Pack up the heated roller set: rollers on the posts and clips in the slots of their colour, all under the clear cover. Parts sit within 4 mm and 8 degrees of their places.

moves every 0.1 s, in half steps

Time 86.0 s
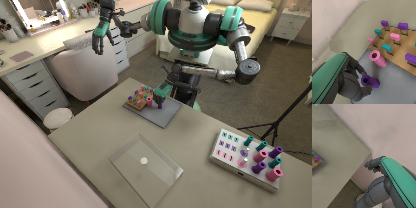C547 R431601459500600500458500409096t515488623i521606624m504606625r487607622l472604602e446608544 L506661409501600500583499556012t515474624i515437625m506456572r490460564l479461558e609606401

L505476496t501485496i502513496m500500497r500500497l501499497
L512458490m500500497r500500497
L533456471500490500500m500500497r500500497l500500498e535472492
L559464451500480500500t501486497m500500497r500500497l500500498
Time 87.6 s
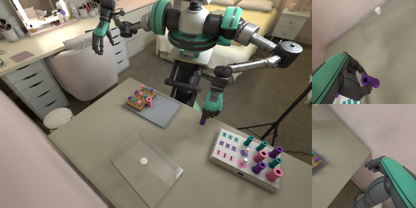C547 R431601459500600500458500409096t515488623i521606624m504606625r487607622l472604602e446608544 L562642362500600500539500592012t515473624i515437625m507455563r490457556l478458551e653589413

L582484432499476498500
L581484434499476498500
L580482433499476498500
L582484432498476501500e514484513
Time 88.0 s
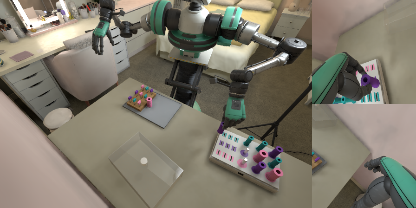C547 R431601459500600500458500409096t515488623i521606624m504606625r487607622l472604602e446608544 L578638349501600500524500597012t515473624i515437625m507455563r490457556l478458551e658587417

L580482433498476501500
L581482434499476498500
L576490438499476498500
L565498445498478501500
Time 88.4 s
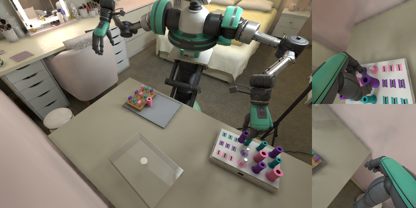C547 R431601459500600500458500409096t515488623i521606624m504606625r487607622l472604602e446608544 L597635333501600500504500600012t515473624i515437625m507455563r490457556l478458551e659585418

L544512464498486501500
L522524483
L507520494
hold
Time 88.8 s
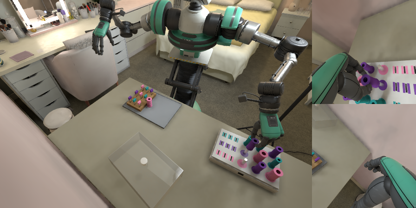C547 R431601459500600500458500409096t515488623i521606624m504606625r487607622l472604602e446608544 L604639328501600500498500600012t515473624i515437625m507455563r490457556l478458551e659586418

L500500500
hold
L501500502
L498502501502500499500
L496506499502500501500
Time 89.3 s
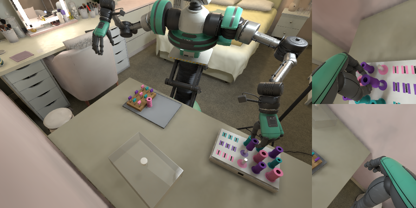C547 R431601459500600500458500409096t515488623i521606624m504606625r487607622l472604602e446608544 L604639328501600500498500600012t515473624i515437625m507455563r490457556l478458551e659586417

L498512499
L502518499
L502524499
L502528499
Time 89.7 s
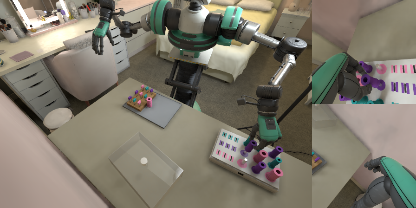C547 R431601459500600500458500409096t515488623i521606624m504606625r487607622l472604602e446608544 L603643328500600501498499600012t515473624i515437625m507455563r490457556l478458551e658587417

L502532499
L500536500
L501534502
L500526500
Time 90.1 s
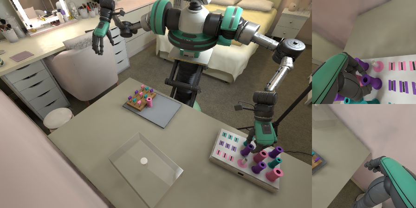C547 R431601459500600500458500409096t515488623i521606624m504606625r487607622l472604602e446608544 L604650327500600501498499600012t515473624i515437625m507455563r490457556l478458551e658589417

L500514500
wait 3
Lt501493498i501507498
L500500500t500499500i500500501
Lt500501500i500499500
L500496500t500502500i500499500
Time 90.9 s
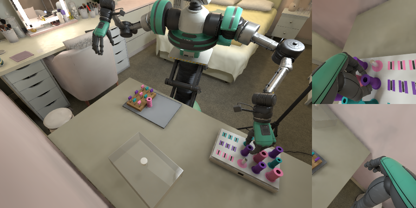C547 R431601459500600500458500409096t515488623i521606624m504606625r487607622l472604602e446608544 L603652327500600501498499600013t515474624i515435626m507455563r490457556l478458551e657590417

L499478502t500502500i500498499
L493458506t500503500i500497500
L473458521500506500500t500507500i500491500m500501504r500500503l501502502
L451470538502512499500t500507500i500491500m500501506r500501504l500501503e502488499
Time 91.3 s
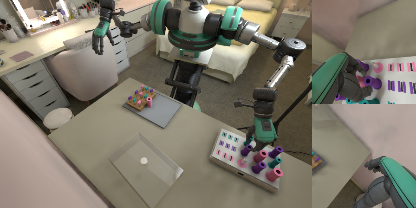C547 R431601459500600500458500409096t515488623i521606624m504606625r487607622l472604602e446608544 L602646328500600500498500600017t515476624i515433625m507455563r490457556l478458551e658588417

L430484552502518499500m500500506r500502507l501502505e499494498
L418498562500520500500i500497500m500500506l500501504e491500492
L413506565501520502500m500500505r500499503
L413506565500520500500m500501504r500500502l500500502
